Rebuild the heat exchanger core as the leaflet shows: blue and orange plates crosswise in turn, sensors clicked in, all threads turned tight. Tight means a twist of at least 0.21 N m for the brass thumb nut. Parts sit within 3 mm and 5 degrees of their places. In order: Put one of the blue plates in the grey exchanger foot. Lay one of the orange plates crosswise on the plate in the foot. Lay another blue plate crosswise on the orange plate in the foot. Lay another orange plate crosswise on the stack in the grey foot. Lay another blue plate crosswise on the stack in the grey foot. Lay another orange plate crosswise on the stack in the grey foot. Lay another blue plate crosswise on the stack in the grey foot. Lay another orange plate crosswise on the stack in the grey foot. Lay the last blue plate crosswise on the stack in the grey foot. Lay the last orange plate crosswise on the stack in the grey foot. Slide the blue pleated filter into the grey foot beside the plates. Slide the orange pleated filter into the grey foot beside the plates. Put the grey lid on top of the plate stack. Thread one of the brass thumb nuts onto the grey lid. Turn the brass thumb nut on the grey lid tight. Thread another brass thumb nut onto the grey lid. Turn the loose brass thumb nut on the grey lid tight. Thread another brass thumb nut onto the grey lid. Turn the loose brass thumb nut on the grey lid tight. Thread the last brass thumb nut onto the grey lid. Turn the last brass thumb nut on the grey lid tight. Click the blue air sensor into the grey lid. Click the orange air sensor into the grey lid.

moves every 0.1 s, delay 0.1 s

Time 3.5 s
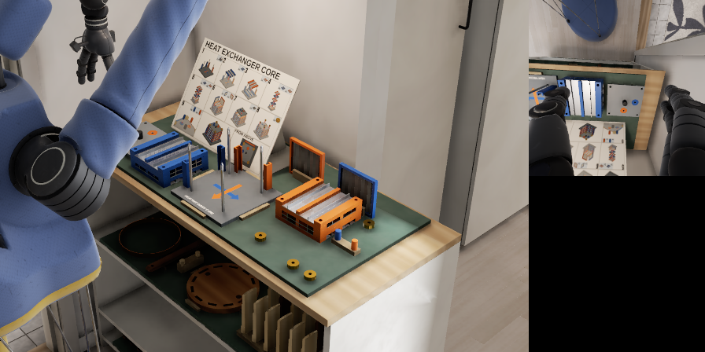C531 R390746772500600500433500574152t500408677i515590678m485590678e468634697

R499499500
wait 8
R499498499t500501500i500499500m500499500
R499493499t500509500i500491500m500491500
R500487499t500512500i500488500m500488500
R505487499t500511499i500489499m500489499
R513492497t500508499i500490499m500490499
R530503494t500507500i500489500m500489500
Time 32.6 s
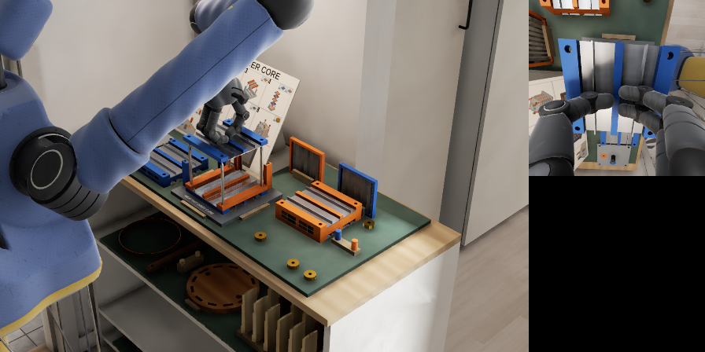C531 R477764729500600500426500433005t500485659i515512660m485512660e511632633

R498514500
R498523500e508514510
R498534500e510519514
R498540500e512524516
R499541500e513526516
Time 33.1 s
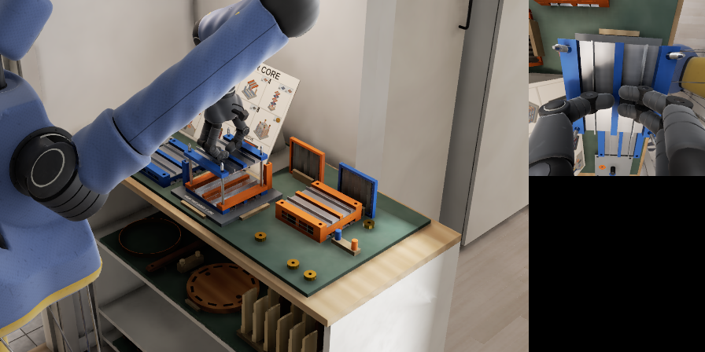C531 R476778729500600500426500433005t500485659i515512660m485512660e515640639

R498539500e512525516
R498535499e510523514
R499525499
R499514500
R498504500
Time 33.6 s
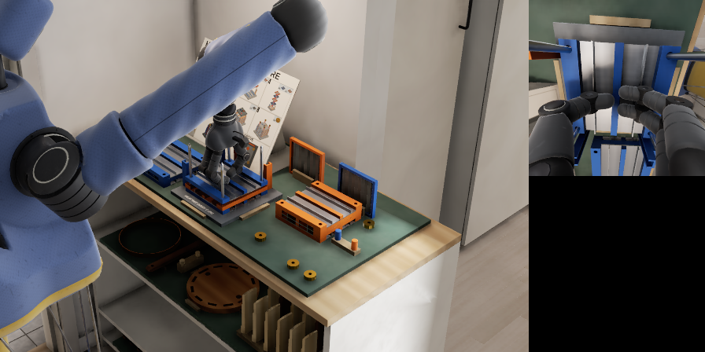C531 R476794729500600500426500433005t500485659i515512660m485512660e519650646

R498500500
hold
hold
R499499500t500503498i500498499m500498499
Rt500499500i500499500m500499500
R499493500t500498500i500502500m500502500
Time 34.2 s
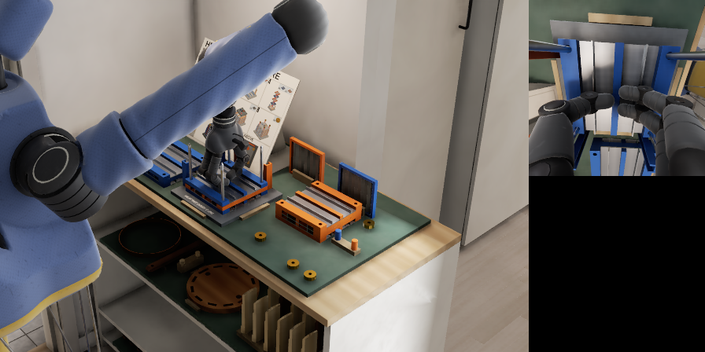C531 R476795729500600500426500433005t500485659i515512660m485512660e519650646

R499484500t500497500i500503500m500503500
R500466500t500495500i500506500m500506500e493481486
R502450498t500495500i500507500m500506500e489472477
R512439494500499500500i500505500m500505500e489469465
R523440488t500499500e491474459
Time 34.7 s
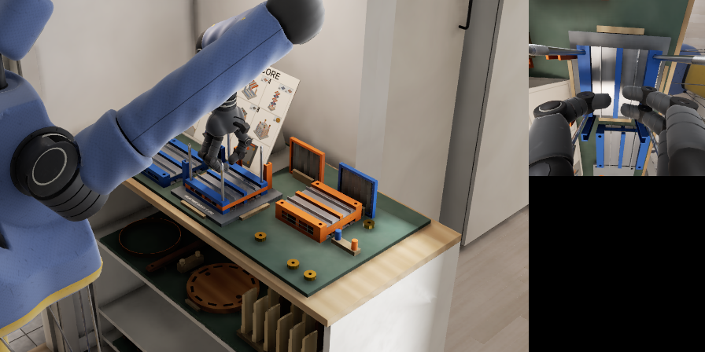C531 R479776728500600501426501433017t500479659i515519660m485518660e515639636

R534451485499499500500e496482458
R539468482499499500500e500491463
R541484482499499500500e506502469
R540494482499499500500e517518471
R540499482499499499500e519522474
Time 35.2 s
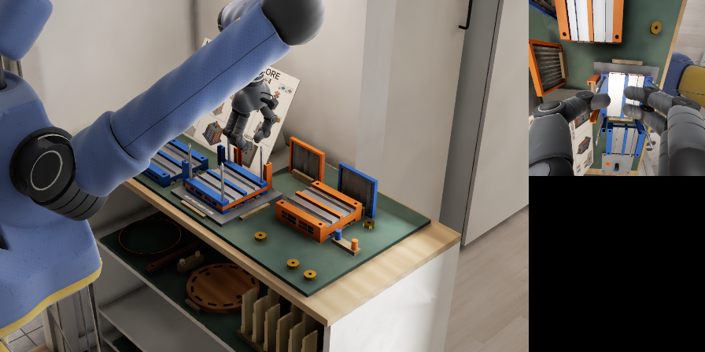C531 R499761719499600501428500431018t500479659i515520661m485520660e517637616

R540500481499499499500e512515476
R540499481500499499500e506508477
R539500480499499499500
R540503481
R540511482
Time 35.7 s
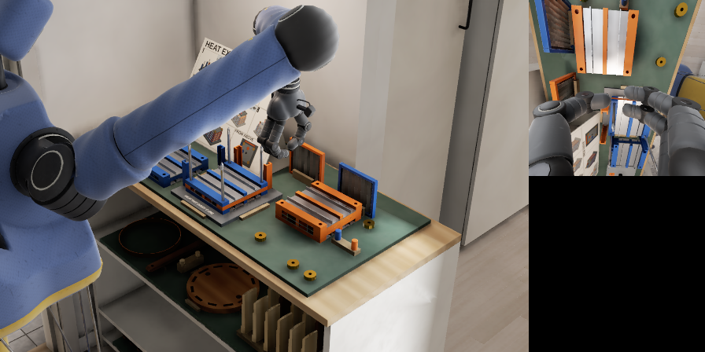C531 R523762708499600500429500430018t500479659i515520661m485520660e521642604

R540528482500500499500e512520487
R536544483e515526492
R527554486e518531499
R516553492
R506539497e516531501
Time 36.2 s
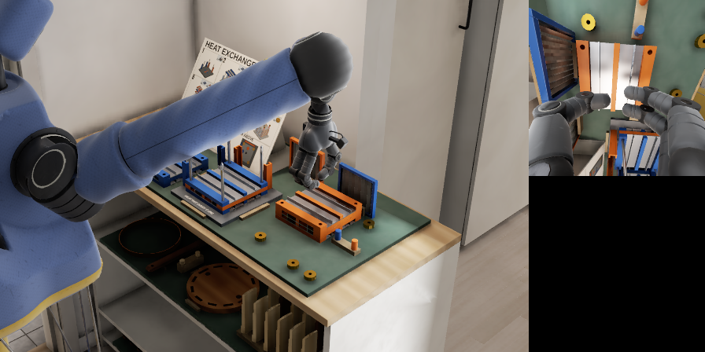C531 R538784702499600500429499430018t500479659i515520661m485520660e528655601

R500523498e513529497
R498508499e508518497
Re504509499
R498498501
hold
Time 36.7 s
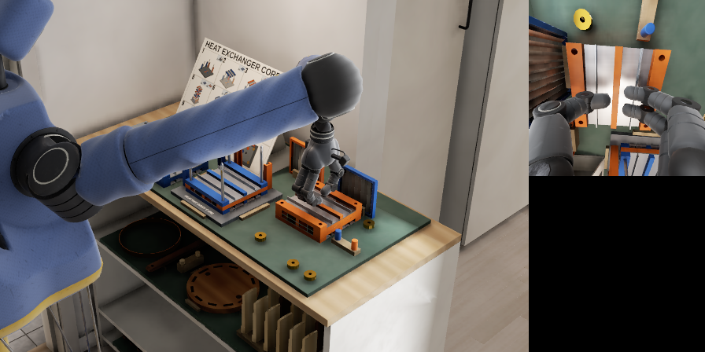C531 R538790701500600500429500430018t500479659i515520661m485520660e532662600

R498500501
R498506501e506515500
R499511502500501500500e510524500
R499512501e509522500
R499508501
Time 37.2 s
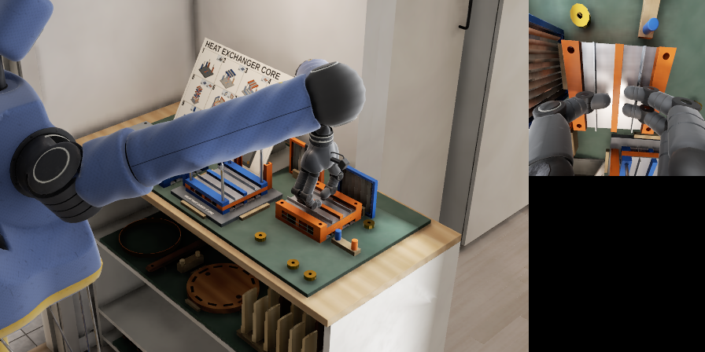C531 R538795702500600500428500430018t500479659i515520661m485520660e534668600

hold
hold
Rt500505500i500495500m500495500
Rt500506500
Ri500494500m500495500
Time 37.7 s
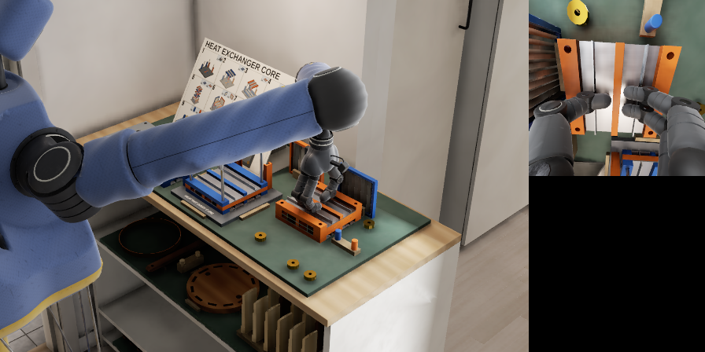C531 R538795702500600500428500430012t500483659i515517661m485517660e535669600

Rt500504500i500494500m500495500
Rt500503500i500494500m500495500
Rt500499500i500499500m500495500
Rt500501498i500498498m500499499
Rt500502497i500498497m500499498
Ri500498498
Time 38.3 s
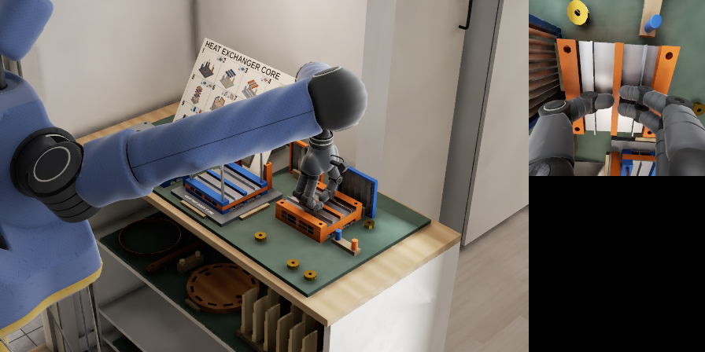C531 R538795702500600500428500430005t500484659i515512660m485512661e535669600

Rt500504498i500497499m500498499
R498498500m500497499
R498497500t500505498i500496499
R499496500
R499496500
R498495501t500506497i500495498m500496498
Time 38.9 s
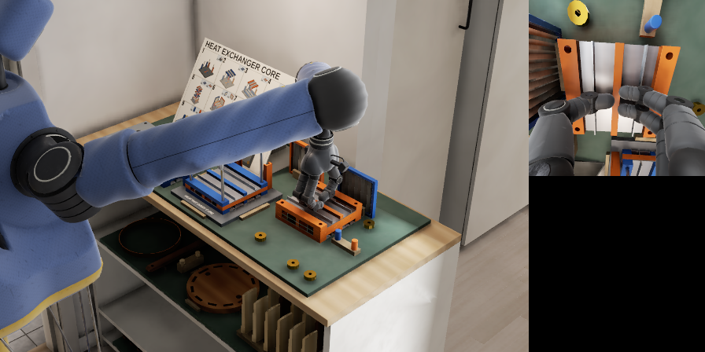C531 R538795702500600500428500430005t500485659i515512660m485512660e535669600

R498490501
R497482501500499500500
R491464503500493500500
R482447508500485500500e488472501
R467436515499472500500e483461507
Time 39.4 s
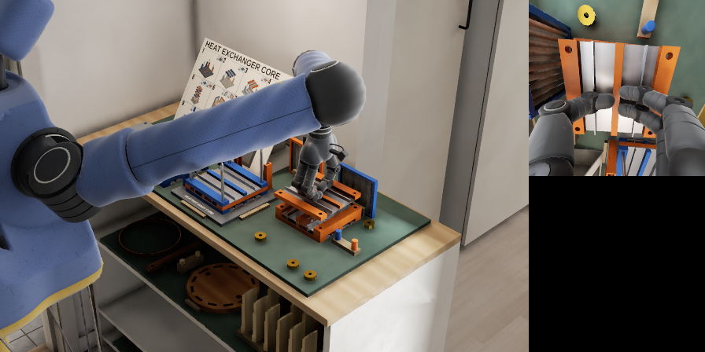C531 R534778704500600501440501420005t500485659i515512661m485512660e532662599

R454433521499461500500e479457515
R447436524499455500500e477457518
R445442525500452500500e476459520
R445461524499452501500e480468523
R446479524499452501500e483477528
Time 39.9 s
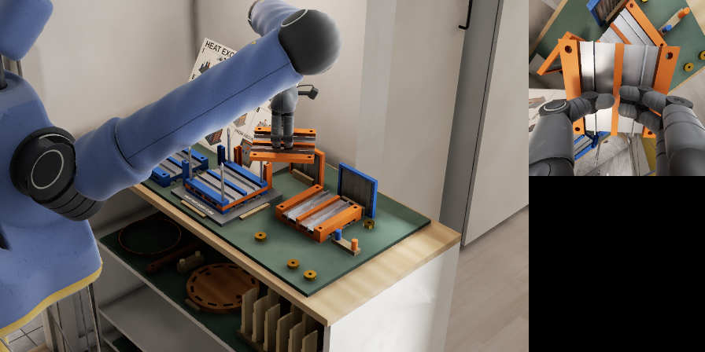C531 R509752715501600500509500400005t500485659i515512661m485512660e519640608

R446492524499454501500e486483531
R445498525500457501500e488487532
R446511523500470501500e493496535
R450522522500482501500e498505537
R464524516e503511529
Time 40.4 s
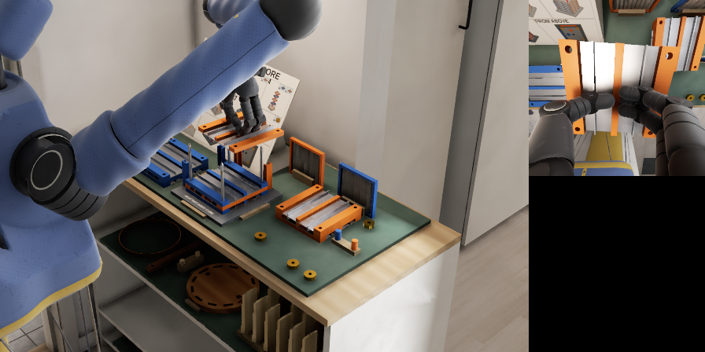C531 R480757727501600499567499426005t500485659i515512661m485512660e513634627

R479520509501498501500e505511518
R490511503
hold
hold
hold
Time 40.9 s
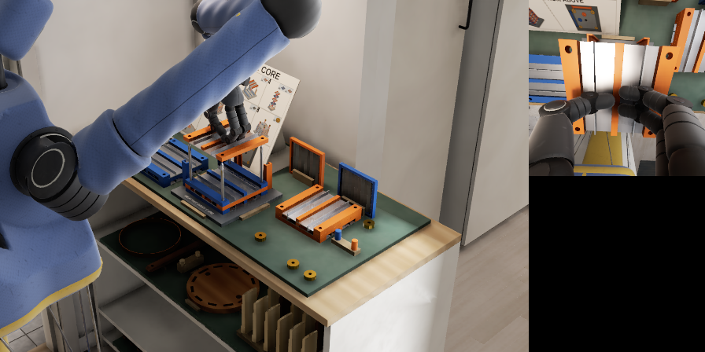C531 R477761728500600500567500426005t500485659i515512661m485512660e514636632

R498504501
R498510501
R498512500
R498512500
R498519500i500494496
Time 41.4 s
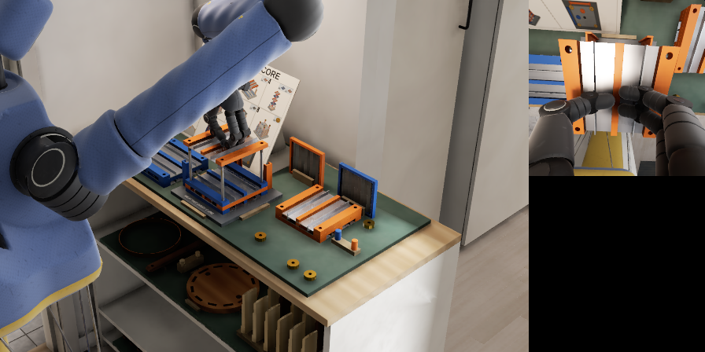C531 R477767729500600500567500426005t500485659i515512661m485512660e515639634

R498530500
R499537500e510521514
R499539500e509522515
R498535500e509522513
R498532500e509522511
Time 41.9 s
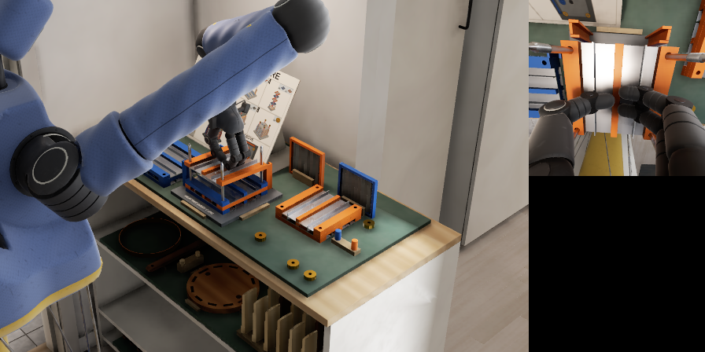C531 R477785729500600500567500426005t500485659i515512660m485512660e520649641

R498522500
R498512500
R498504499
hold
hold
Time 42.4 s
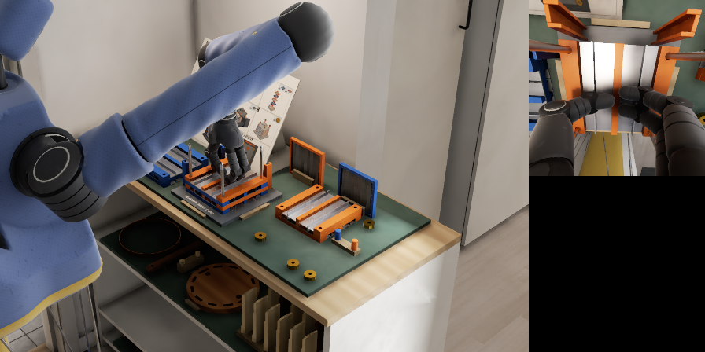C531 R477792729500600500567500426005t500485659i515512660m485512660e522653643

hold
R499500501t500505497i500496498m500497499
R499499501t500502499i500499500m500499500
R499494500t500499500i500501500m500501500
R498485501t500497500i500502500m500502500
R494465504500505500500t500495500i500505500m500505500
R487448510500512500500t500494500i500507500m500507500e485473495
R476441521500524500500
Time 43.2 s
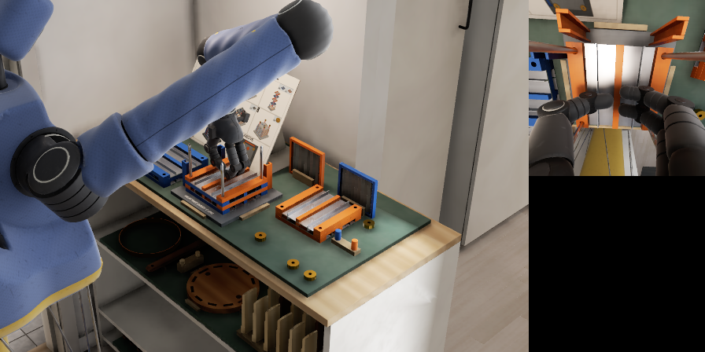C531 R475779731500600501561501421013t500481659i515516660m485516660e518646641

R464445531499535500500
R459462536499541500500e484496535
R457479538499543500500
R458496537500543500500
R457506537500543500500
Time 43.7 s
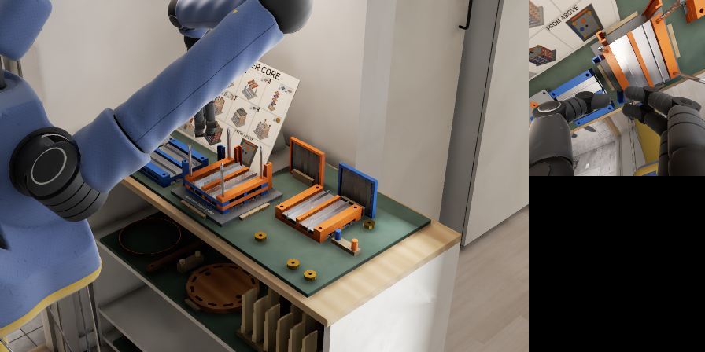C531 R455763748500600500494500400019t500478659i515520660m485520660e509643658

R457521536500543500500e487524553
R458538535500542500500e488534556
R462551531501538500500e490543554
R471558524501529500500e495546545
R482553515501518500500e499541532
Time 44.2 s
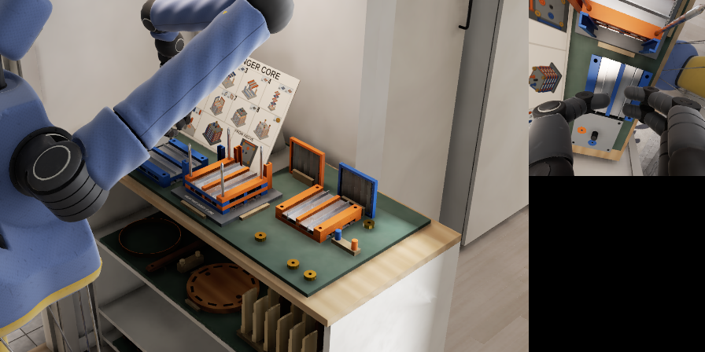C531 R437780764500600499435499424019t500478659i515520660m485520660e501659686

R491537506501508500500
R497519501
R499506499
R499501499
hold
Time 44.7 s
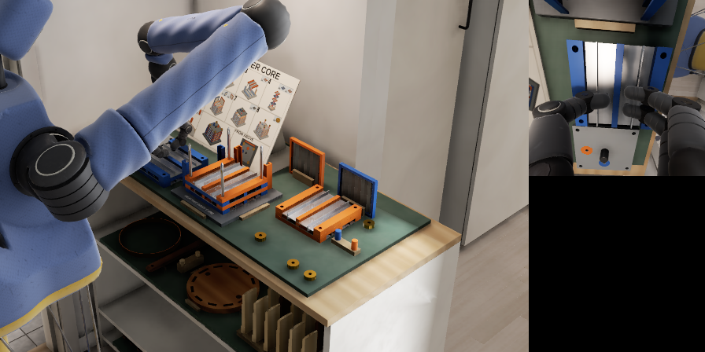C531 R433793766500600500427500432019t500478659i515520660m485520660e502667691

hold
hold
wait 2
R500499500
hold
hold
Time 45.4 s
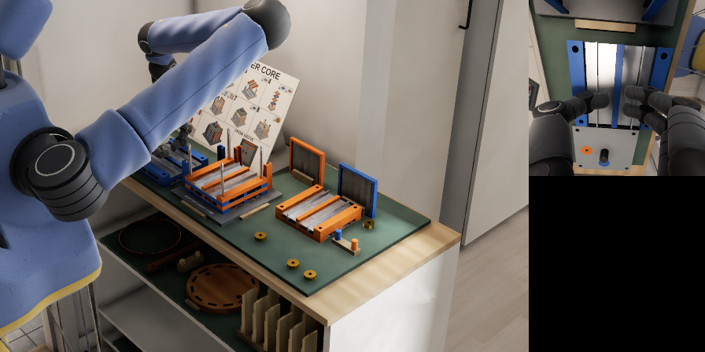C531 R434793766500600500427500432019t500478659i515520660m485520660e502667691

hold
R498505499500501500500
R498511499
R498512500
R499509501
R498504500
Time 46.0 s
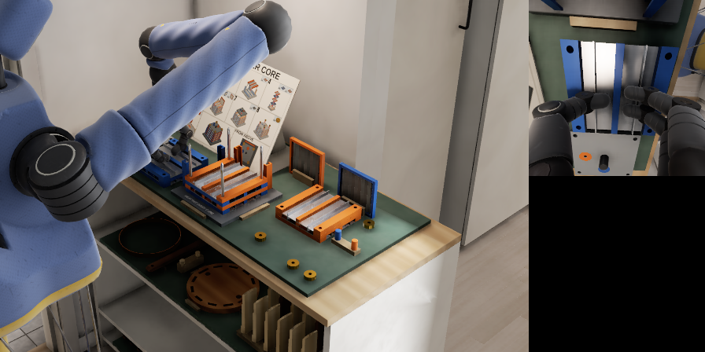C531 R434798766500600500426500432019t500479659i515520660m485520660e502670692

hold
hold
hold
Rt500506500i500495500m500496500
Rm500495500
Rt500506500i500495500m500495500
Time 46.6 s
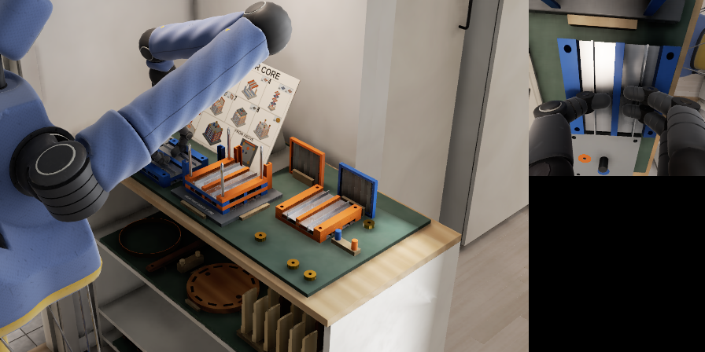C531 R433798766500600500426500432012t500483659i515517660m485517660e502671692

Rt500504500i500495500m500495500
Rt500503500i500495500m500495500
Rt500498500i500495500m500495500
Rt500500499i500499499m500499499
Rt500503497i500498498m500499498
